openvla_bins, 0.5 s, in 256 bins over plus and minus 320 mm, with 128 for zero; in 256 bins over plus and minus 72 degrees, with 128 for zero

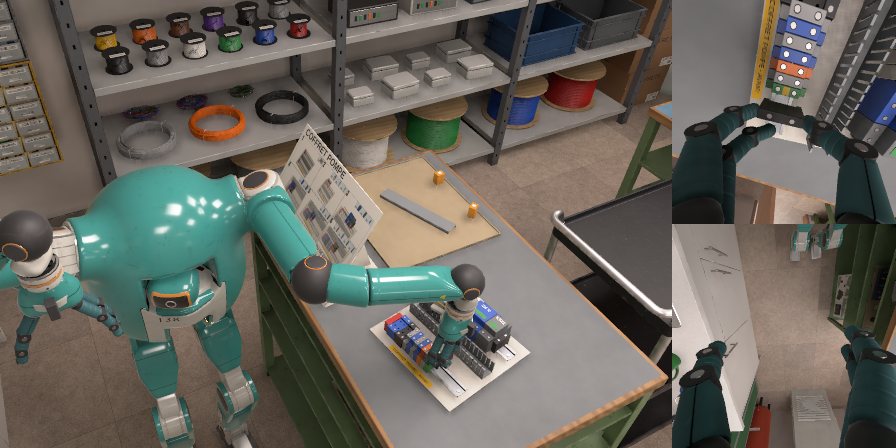R -437 190 1013, -2 74 67, 89 -29 35, 126, tips 0 -75 146, 12 74 147, -12 74 147. L 250 289 1373, -3 75 66, 66 -48 57, 35, tips 0 27 145, 12 -33 147, -12 -16 144. Base. Camera 1215, 2 -74 -67

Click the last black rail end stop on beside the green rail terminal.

128 128 128 128 128 128 255 128 128 128 128 128 128 128 128 128 128 134 132 128 128 128 41 128 128 128 128 128 128 128 128 128 128 128 128
